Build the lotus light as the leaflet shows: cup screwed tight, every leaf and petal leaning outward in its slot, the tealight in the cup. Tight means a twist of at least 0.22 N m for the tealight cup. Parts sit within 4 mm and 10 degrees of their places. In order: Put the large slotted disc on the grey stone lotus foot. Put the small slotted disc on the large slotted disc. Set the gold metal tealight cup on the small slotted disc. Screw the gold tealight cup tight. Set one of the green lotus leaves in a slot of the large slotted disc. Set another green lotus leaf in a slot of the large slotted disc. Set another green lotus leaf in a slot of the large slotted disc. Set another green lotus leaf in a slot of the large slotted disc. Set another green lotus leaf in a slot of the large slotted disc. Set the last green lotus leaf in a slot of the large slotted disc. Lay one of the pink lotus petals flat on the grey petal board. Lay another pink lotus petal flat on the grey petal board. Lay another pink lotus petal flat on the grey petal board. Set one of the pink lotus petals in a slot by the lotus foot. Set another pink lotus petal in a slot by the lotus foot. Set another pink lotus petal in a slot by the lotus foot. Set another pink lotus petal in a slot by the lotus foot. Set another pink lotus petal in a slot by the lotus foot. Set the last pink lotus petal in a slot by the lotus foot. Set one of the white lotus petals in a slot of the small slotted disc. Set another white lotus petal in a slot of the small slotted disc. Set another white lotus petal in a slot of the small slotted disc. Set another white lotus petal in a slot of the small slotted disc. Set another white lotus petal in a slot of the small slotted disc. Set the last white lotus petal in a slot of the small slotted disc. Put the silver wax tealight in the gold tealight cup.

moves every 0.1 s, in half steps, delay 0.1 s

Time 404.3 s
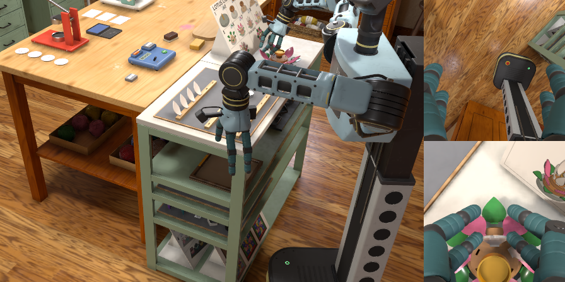C536 R569738754459591490477501597028t519478631i519522631m481523631r481478631e633665700 L517681491500600500478500597112t519566631i519434631m481434631r481566631e588631465

hold
R501502497m500496499
R501504497
R501508497r500503499
R502508499
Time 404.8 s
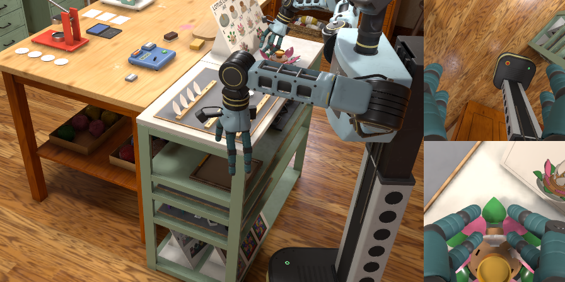C536 R568739754459591490477501597028t519478631i519522631m481523631r481478631e633665700 L517681491500600500478500597112t519566631i519434631m481434631r481566631e588631465

Rm500495499
Rt500495500i500504500m500500499r500498500
Rm500501500
Rt500496500i500504500m500502500r500497500
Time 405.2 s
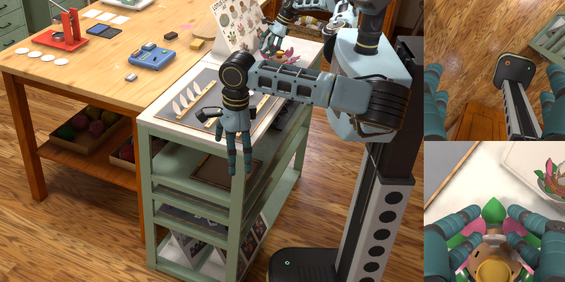C536 R568740754459591490477501597032t519476631i519524631m481523631r481477631e632666700 L517681491500600500478500597112t519566631i519434631m481434631r481566631e588631465

Rm500502500r500498499
Rm500503500r500498500
Rr500498500
hold
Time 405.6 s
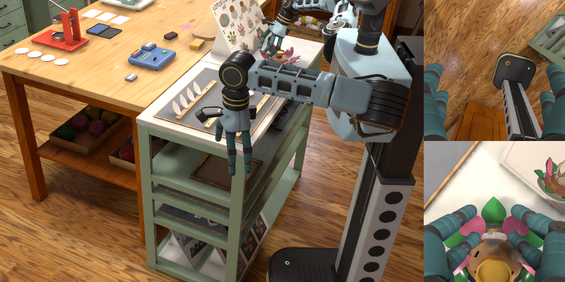C536 R568740754459591490477501597037t519473631i519527631m481525631r481474631e632666700 L517681491500600500478500597112t519566631i519434631m481434631r481566631e588631465

hold
R500472496m500501500
R493450490500502500500e516490492
R466446465500506500500
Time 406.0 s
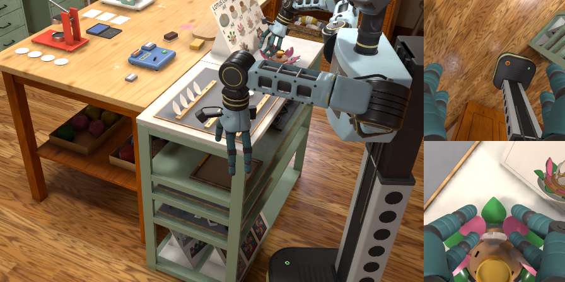C536 R568738754459591490477501597037t519473631i519527631m481526631r481473631e633665700 L516681491500600500478500597112t519566631i519434631m481434631r481566631e589631465

R433462439499512498500
R405482417499518498500
R387492403501524497500
R383496399499528498500
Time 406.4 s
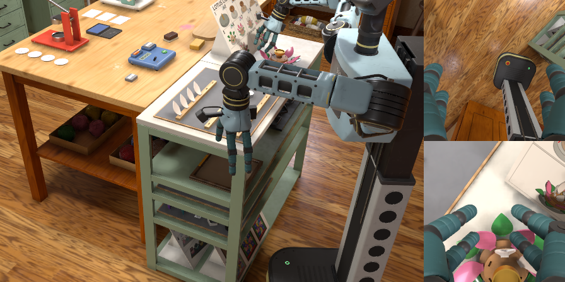C536 R558733745459591493484501599037t519473631i519527631m481527631r481473631e633661699 L517681491500600500478500597112t519566631i519434631m481434631r481566631e589631465

R384498396499532498500
R384498396500534500500
R384498396500536500500e443510516
R385496398501538502500e435526518
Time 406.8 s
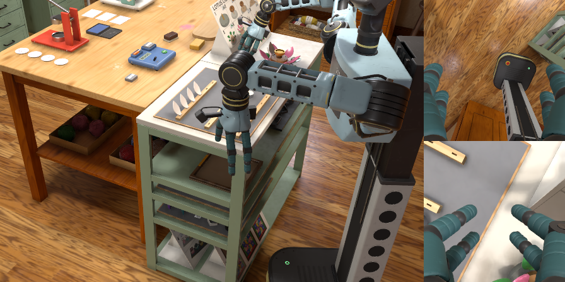C536 R538733730461592500502501600037t519473631i519527631m481527631r481473631e626660701 L517681491500600500478500597112t519566631i519434631m481434631r481566631e589631465

R385496398501538502500
R383498399501538502500
R383498399502536504500
R386498401500534504500
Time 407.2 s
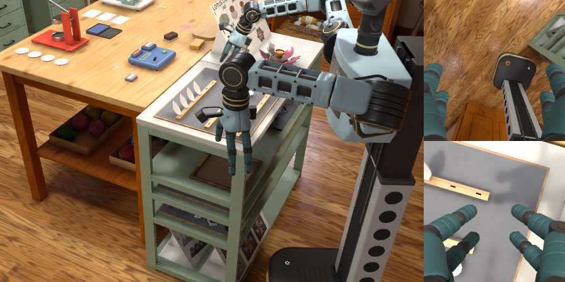C536 R519733714462592508522500598037t519473631i519527631m481527631r481473631e613667704 L517681491500600500478500597112t519566631i519434631m481434631r481566631e589631465

R390496404500532504500
R398496411502528504500
R408498418502522504500
R420502430502516504500
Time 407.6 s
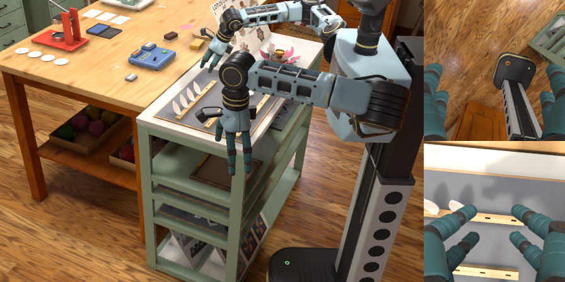C536 R501732699463592515538500592037t519473631i519527631m481527631r481473631e595679702 L516681491500600500478500597112t519566631i519434631m481434631r481566631e589631465

R434508441502512504500
R457520461
R478530477
R494528492
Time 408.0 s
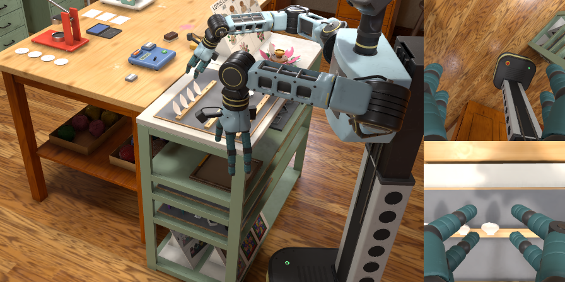C536 R490734690463591518544500590037t519473631i519527631m481527631r481473631e585684698 L516681491500600500478500597112t519566631i519434631m481434631r481566631e589631465

hold
hold
hold
hold
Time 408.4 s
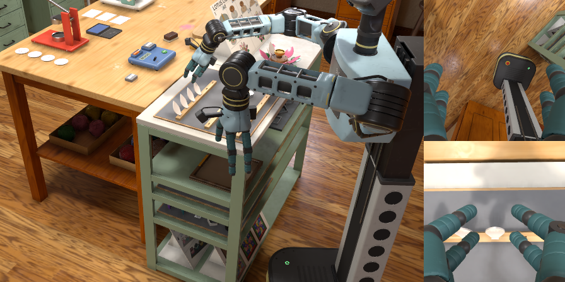C536 R490737690462591518545500589037t519473631i519527631m481527631r481473631e585685698 L517681491500600500478500597112t519566631i519434631m481434631r481566631e589631465

R502516499i500501500m500501500r500499500
R503534501
R503546501502500499500
R503548501
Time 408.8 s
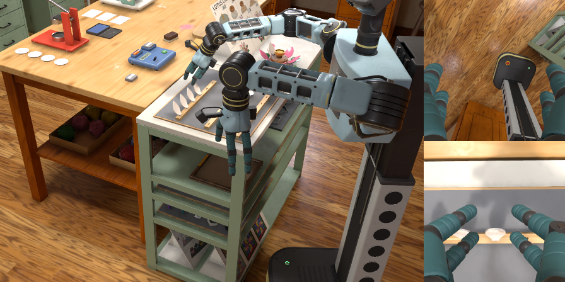C536 R490742690463591519545500590038t519473631i519527631m481527631r481473631e585686698 L517681491500600500478500597112t519566631i519434631m481434631r481566631e589631465

R502540499
R502532499
R502520499
hold
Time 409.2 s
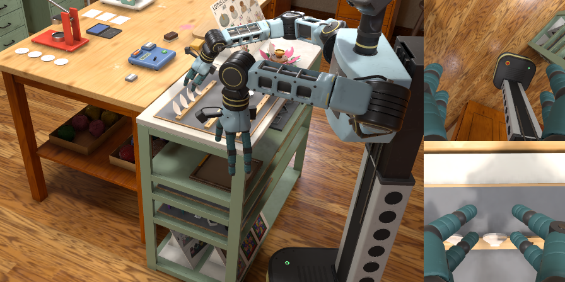C536 R490748690463591519545499589038t519473631i519528631m481527631r481472631e584688697 L517681491500600500478500597112t519566631i519434631m481434631r481566631e589631465

hold
Rt500505500i500495500m500495500r500505500
hold
hold
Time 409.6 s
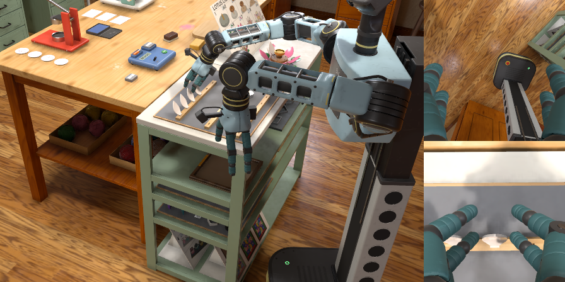C536 R490748690463591519545499589032t519476631i519525631m481525631r481475631e584688697 L517681491500600500478500597112t519566631i519434631m481434631r481566631e589631465

Rt500504499i500494499m500496499r500505499
Rt500501500i500499500m500499500r500501500
Rm500499500r500501500
Rt500499500m500499500
Rm500498500
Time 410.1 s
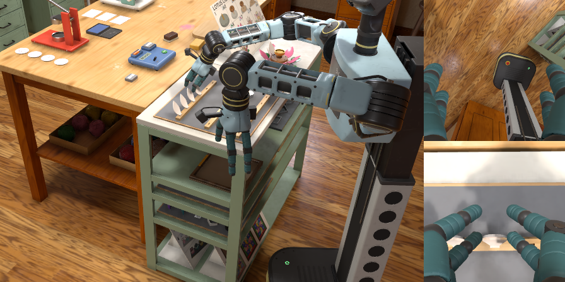C536 R490748690463591519545499589027t519478631i519522631m481523631r481477631e584688697 L517681491500600500478500597112t519566631i519434631m481434631r481566631e589631465

Rr500502500
hold
Rm500498500
R504496498
R504492500m500497500
R504486500r500502500
R503480501
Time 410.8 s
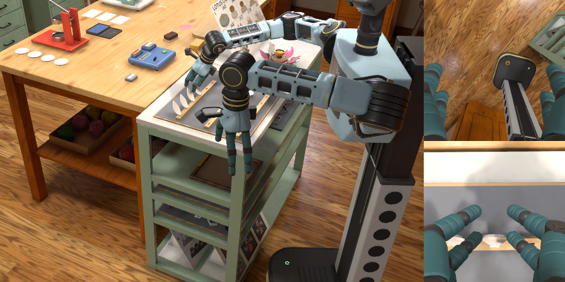C536 R490747690463591519545499589027t519478631i519522631m481523631r481477631e584688697 L517681491500600500478500597112t519566631i519434631m481434631r481566631e589631465

R503472501r500503499
R503466501
R502464499
R502466499
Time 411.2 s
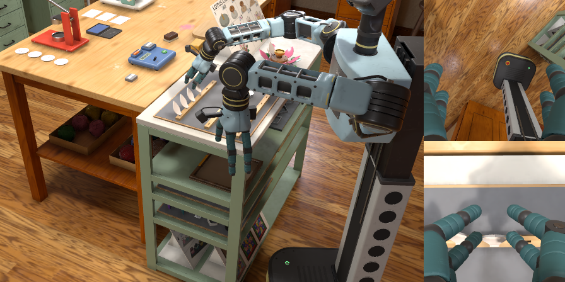C536 R490743690463591519545499590027t519478631i519522631m481523632r481477631e585686698 L517681491500600500478500597112t519566631i519434631m481434631r481566631e589631465

R502474499
Rm500497499r500503499
hold
hold
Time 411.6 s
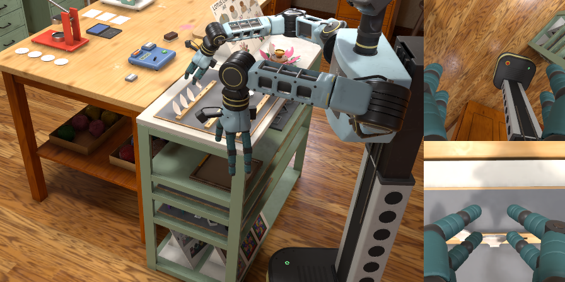C536 R490739690463591519545499589027t519478631i519522631m481523632r481477631e585685698 L517681491500600500478500597112t519566631i519434631m481434631r481566631e589631465

hold
R512474506498502501500m500497499
R524448513497506499500
R544428528493518499500
R566426541488530497500
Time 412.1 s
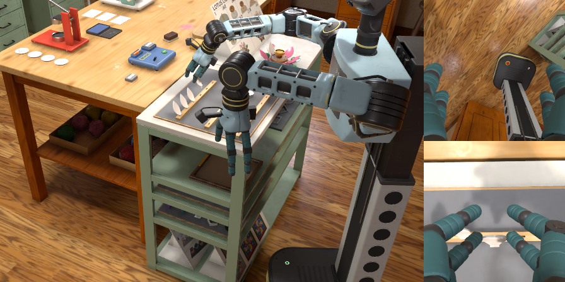C536 R492735691463591519546500589027t519478631i519522631m481523631r481477631e588683699 L516681491500600500478500597112t519566631i519434631m481434631r481566631e589631465

R587440556484544494500m500497499
R603460566480552492500r500504500
R609478570479560488500
R610490572479564488500
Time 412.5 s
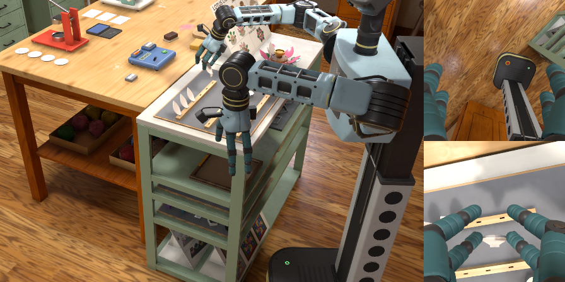C536 R505726700470593519565506575027t519478631i519522631m481522631r481477631e599675703 L517681491500600500478500597112t519566631i519434631m481434631r481566631e589631465

R609496570479568488500
R606498569481570489500
R605500567483572488500
R603500566487574486500m500496499
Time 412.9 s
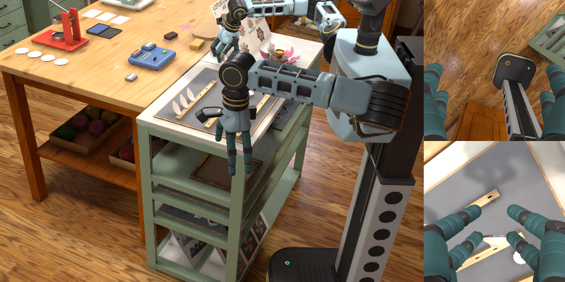C536 R522726711482597517589509546027t519478631i519522631m481523631r481478632e610668704 L517681491500600500478500597112t519566631i519434631m481434631r481566631e589631465

R600500565489576485500r500503499e543480497
R599498563490576485500e538480495
R599498563493578486500r500503498e533482495
R599498563497578484500e532478493
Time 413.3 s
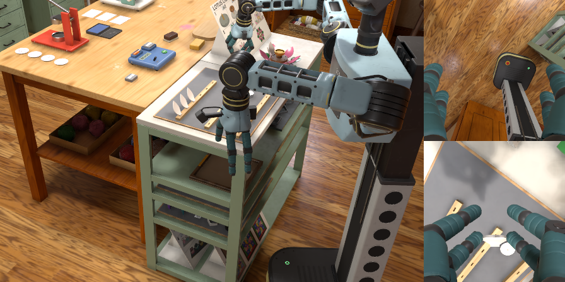C536 R539726721495599515600504505027t519478631i519522631m481523631r481478632e618663703 L517681491500600500478500597112t519566631i519434631m481434631r481566631e589631465

R599500563499578485500r500504498e526482494
R599500563504576485500e528486493
R599500563506576484500e523486493
R599498563508574485500
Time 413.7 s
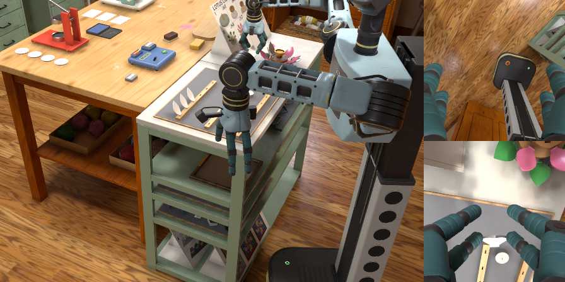C536 R555726732509599513593496463027t519478631i519522631m481523631r481478630e623661702 L517681491500600500478500597112t519566631i519434631m481434631r481566631e589631465

R600500565510574484500r500503500
R602500564512572483500
R605500567515570484500
R606500569515568484500m500496499
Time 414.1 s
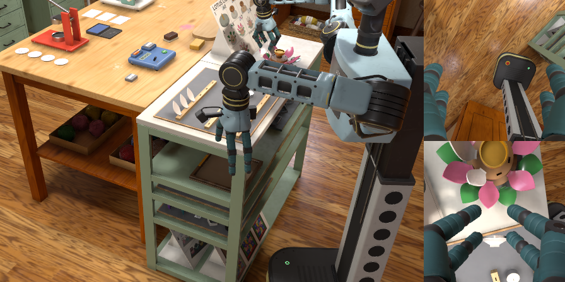C536 R571726742523597511569492428027t519478631i519522631m481522631r481477631e625658701 L517681491500600500478500597112t519566631i519434631m481434631r481566631e589631465

R609498570517562485500r500504499
R609500570517558485500
R604504565518550487500
R597510560515542489500e503504501
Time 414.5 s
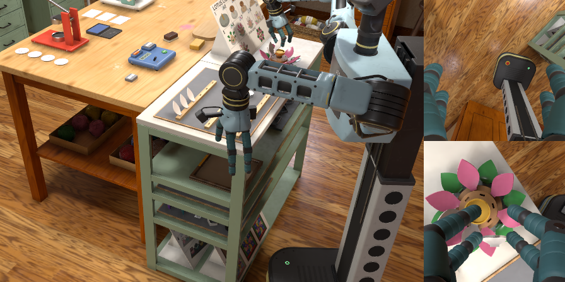C536 R589727753534594509540494408027t519478631i519522631m481522631r481477631e626656700 L517681491500600500478500597112t519566631i519434631m481434631r481566631e589631465

R582520552514532491500e501510502
R567530543510522493500
R545540529
R525542515
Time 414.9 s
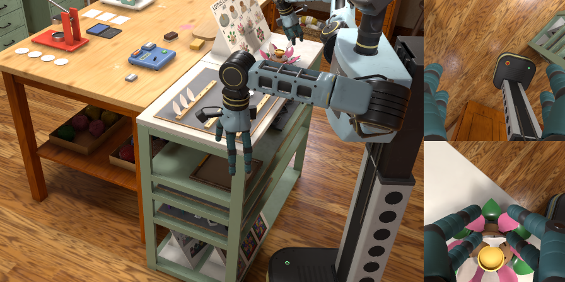C536 R602730762540591508522499402027t519478631i519522631m481522631r481478631e626658701 L517681491500600500478500597112t519566631i519434631m481434631r481566631e589631465

R511532504
hold
hold
hold
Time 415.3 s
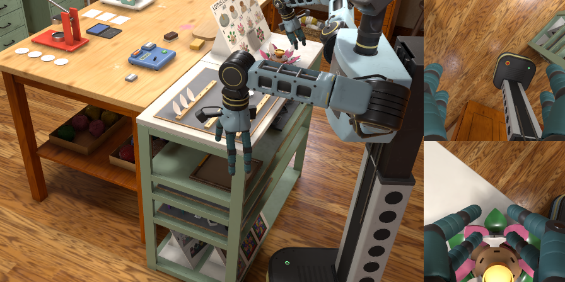C536 R604735763541591508521499402027t519478631i519522631m481522631r481478631e625659701 L516681491500600500478500597112t519566631i519434631m481434631r481566631e589631465

hold
hold
R493498495501500502500
R484498490r500505499
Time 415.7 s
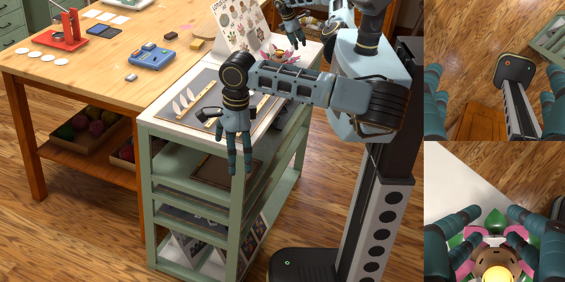C536 R604735763541591509521500402027t519478631i519522631m481522631r481478631e625659701 L517681491500600500478500597112t519566631i519434631m481434631r481566631e589631465

R478498486503500501500
R478498486503498501500m500495499
R486502489
R493506495r500504500
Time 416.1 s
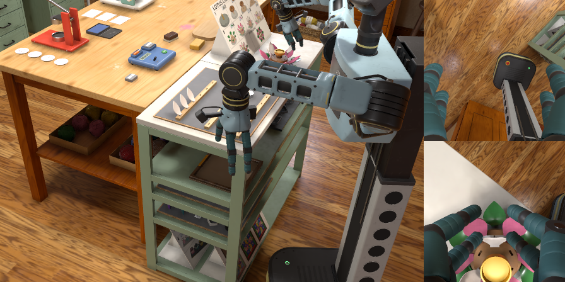C536 R600735761541591510522501402027t519478631i519522631m481522631r481478631e625659701 L516681491500600500478500597112t519566631i519434631m481434631r481566631e589631465

R498510496
R499510498
R501510497r500505499
R501510497m500496500
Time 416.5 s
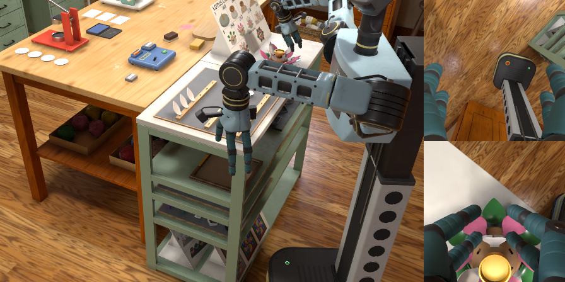C536 R599737761540591510522501402027t519478631i519522631m481522631r481477632e624659701 L517681491500600500478500597112t519566631i519434631m481434631r481566631e589631465

hold
Rr500505498
Rm500496499
hold
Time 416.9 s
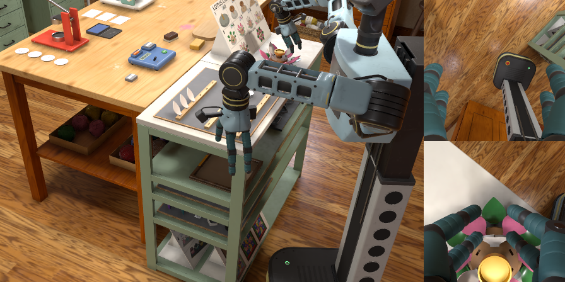C536 R599738761540591510522501402027t519478631i519522631m481522632r481478631e624660701 L517681491500600500478500597112t519566631i519434631m481434631r481566631e589631465

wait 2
R502502499
R502506499m500495498
R502508499r500504499
R501508497
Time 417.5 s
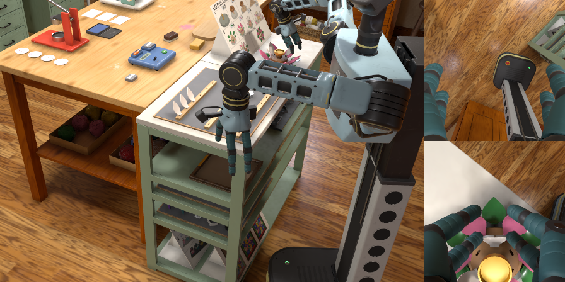C536 R599739761540591510522501402027t519478631i519522631m481522631r481478631e623660702 L517681491500600500478500597112t519566631i519434631m481434631r481566631e589631465

R501506497
Rt500495500i500505500m500500499r500499499
Rm500501499r500498499
Rm500502499r500498499
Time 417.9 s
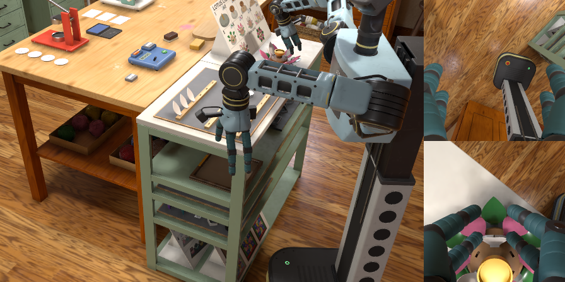C536 R599740761540591510522501402031t519476631i519524631m481523631r481477631e623660702 L517681491500600500478500597112t519566631i519434631m481434631r481566631e589631465

Rm500502499r500498499
Rm500503500r500498500
Rm500503501r500498501
hold
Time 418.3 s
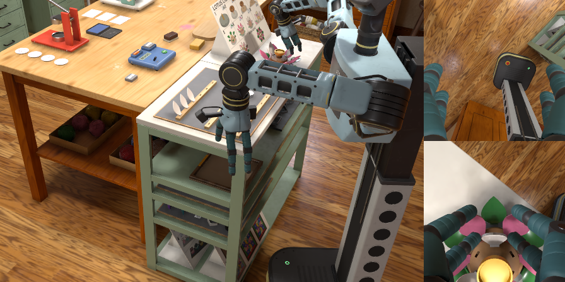C536 R599740761540591510522501402037t519473631i519527631m481526630r481474630e623660702 L517681491500600500478500597112t519566631i519434631m481434631r481566631e589631465

Rr500499501
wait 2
R501470497
R494446492t500499500i500501500m500501500r500498500
R467432473497492504500
R439440452494482505500
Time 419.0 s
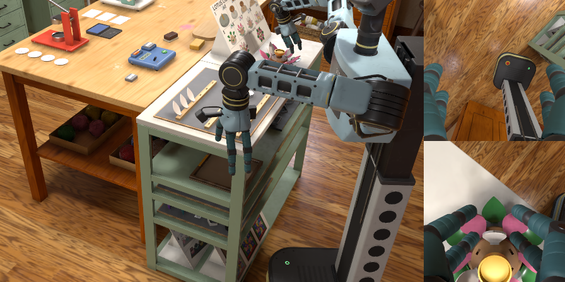C536 R599735760540591510522501403038t519473631i519527631m481527631r481473631e625658701 L517681491500600500478500597112t519566631i519434631m481434631r481566631e589631465

R414458432488468508500t500499500m500501500e506498499
R401476423485456510500
R395488419483448510500
R395496419482442513500
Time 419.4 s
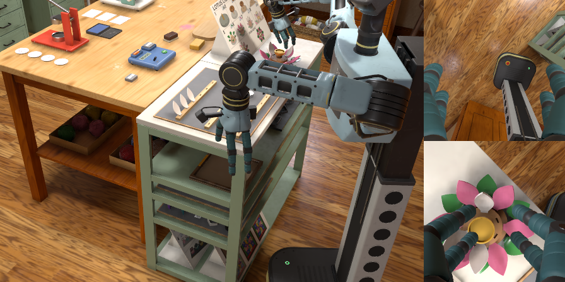C536 R585729751534593511539497408039t519472631i519528631m481528631r481472631e625658701 L516681491500600500478500597112t519566631i519434631m481434631r481566631e588631465

R398498420482438513500
R401498423485436514500
R404498424485434514500
R406498425486432513500
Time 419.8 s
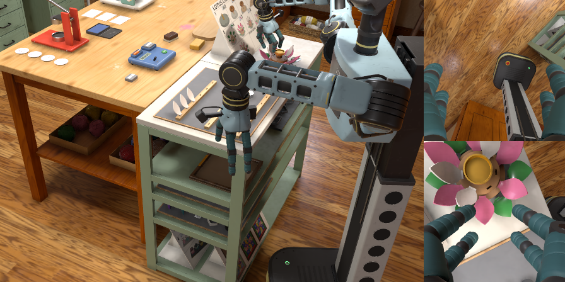C536 R568729739524596513568493427039t519472631i519528631m481528631r481472631e623659702 L517681491500600500478500597112t519566631i519434631m481434631r481566631e589631465

R407500427489430514500
R408498429492428515500
R411498430493428514500
R411498430495426513500
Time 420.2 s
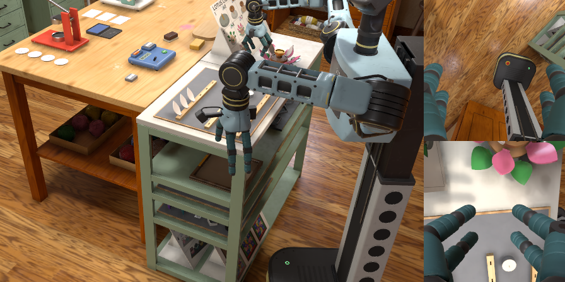C536 R552729727511598514591495459040t519472631i519528631m481528631r481472631e619662703 L517681491500600500478500597112t519566631i519434631m481434631r481566631e589631465

R412498431498426514500
R412500431500426513500
R412498431504428513500
R411498430506428513500
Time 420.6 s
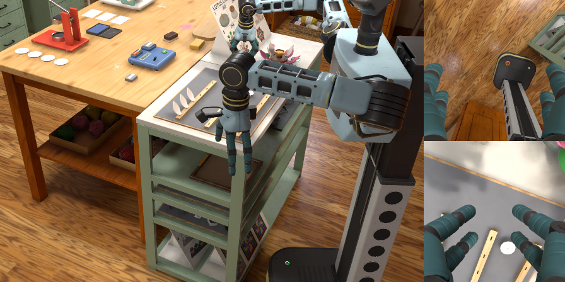C536 R537729716499599515600502499040t519472631i519528631m481528631r481472631e613666704 L517681491500600500478500597112t519566631i519434631m481434631r481566631e589631465

R411498430509428514500
R408500429511428513500
R408500429513430514500
R406498428515432513500
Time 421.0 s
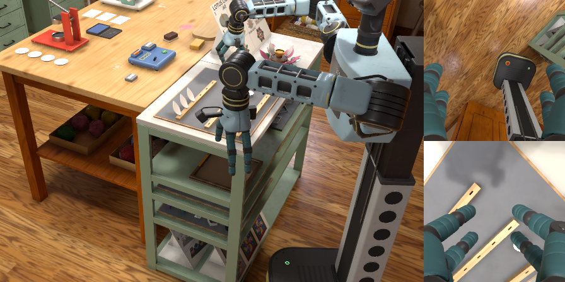C536 R522729706486597517592507539040t519472631i519528631m481528631r481472631e604672704 L517681491500600500478500597112t519566631i519434631m481434631r481566631e589631465

R405498426517434512500
R402498425517438512500
R401500423518442509500e420540476
R402502425518446509500
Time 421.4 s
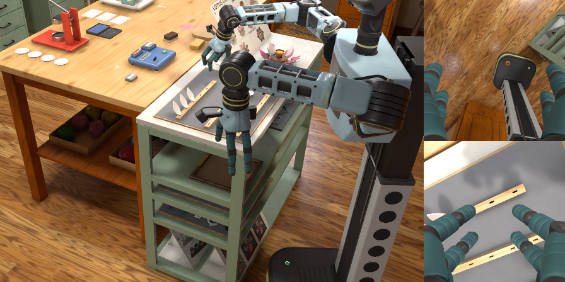C536 R505729694474595518571506570040t519472631i519528631m481528631r481472631e593679701 L517681491500600500478500597112t519566631i519434631m481434631r481566631e589631465

R406504428518452509500
R414510432515460508500
R429520443512472506500
R443532454509480505500
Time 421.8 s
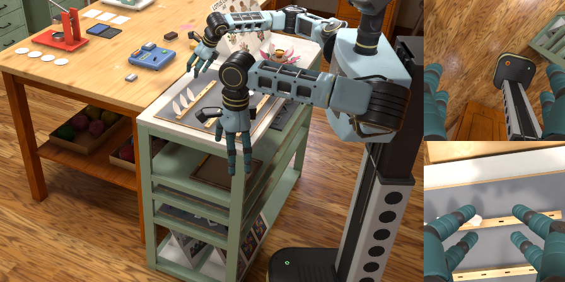C536 R490730683465592519550501586040t519472631i519528631m481528631r481472631e580684696 L516681491500600500478500597112t519566631i519434631m481434631r481566631e589631465

R462542472
R481544484
R496532495
R502518499
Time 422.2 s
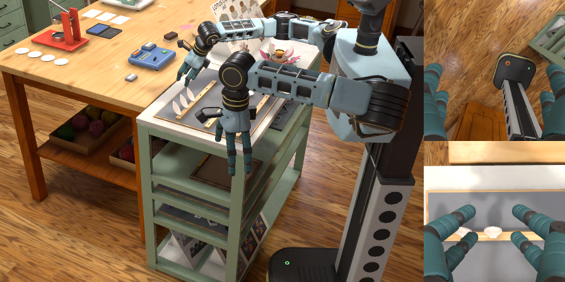C536 R483736678463591519545499590040t519472631i519528631m481528631r481472631e576688693 L516681491500600500478500597112t519566631i519434631m481434631r481566631e589631465

hold
hold
hold
R502516499
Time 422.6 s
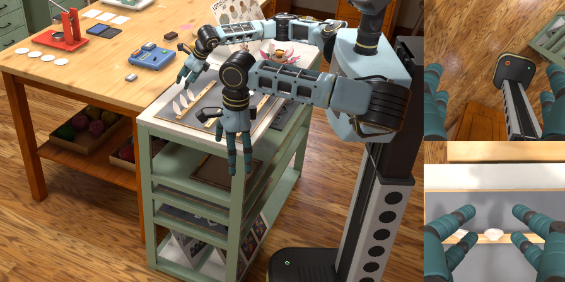C536 R483737678463591519545499589040t519472631i519528631m481528631r481472631e576688693 L517681491500600500478500597112t519566631i519434631m481434631r481566631e589631465

R503532496
R503544496
R504544498
R504538500
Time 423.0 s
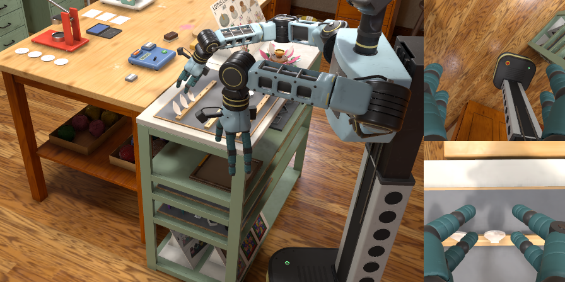C536 R483743678463591519545499589040t519472631i519528631m481528631r481472631e576690692 L517681491500600500478500597112t519566631i519434631m481434631r481566631e589631465

R503530501
R503520501
R502510499
hold
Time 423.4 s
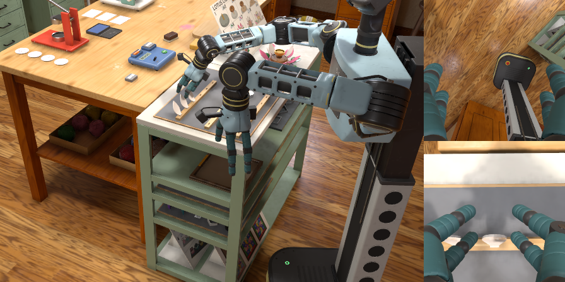C536 R483747678463591519545499589040t519472631i519528631m481528631r481472631e576691692 L517681491500600500478500597112t519566631i519434631m481434631r481566631e589631465

Rt500505500i500494500m500495500r500505500
hold
Rr500505500
Ri500497500
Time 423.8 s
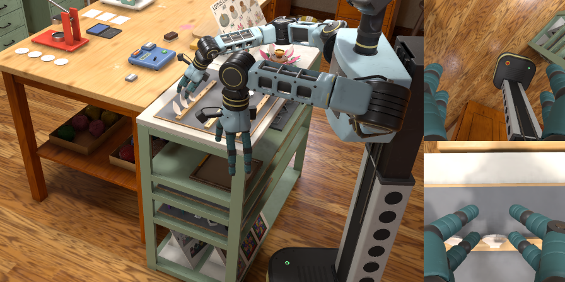C536 R483748678463591519545499589030t519476631i519523631m481524631r481476631e576691692 L517681491500600500478500597112t519566631i519434631m481434631r481566631e589631465

Rt500505499i500492498m500492498r500508498
Rt500502499i500496499m500497499r500503499
Rt500504499i500492498m500493498r500508498
Rt500499501i500504501m500500501r500500501
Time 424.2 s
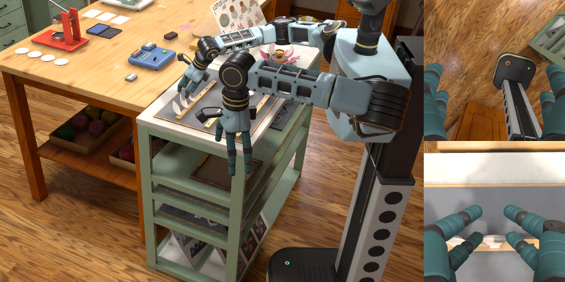C536 R483748678463591519545499589022t519479630i519518630m481522630r481478631e576691692 L517681491500600500478500597112t519566631i519434631m481434631r481566631e589631465

Ri500504501
hold
Rr500501500
Rm500498500
hold
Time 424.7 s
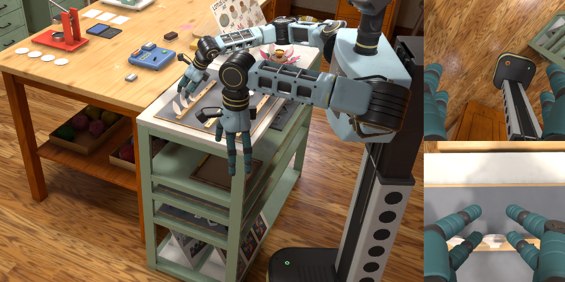C536 R483748678463591519545499589026t519478631i519521631m481523632r481477632e576691692 L517681491500600500478500597112t519566631i519434631m481434631r481566631e589631465

R503496501r500502499
R503492501501500502500
R503486501m500498499
R503478501
R503472501m500497499
